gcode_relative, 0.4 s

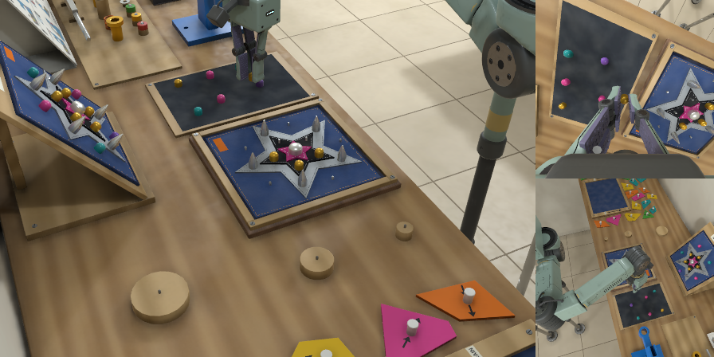R 574 -271 77, 1 -1 -100, -33 94 -1, 12. Base. Camera 979 637 681, -32 -69 -65, -90 44 -2

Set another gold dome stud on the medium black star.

G91 G1 X-19.8 Y104.8 Z-1.3 A0.0 B0.0 C0.0 S7.2
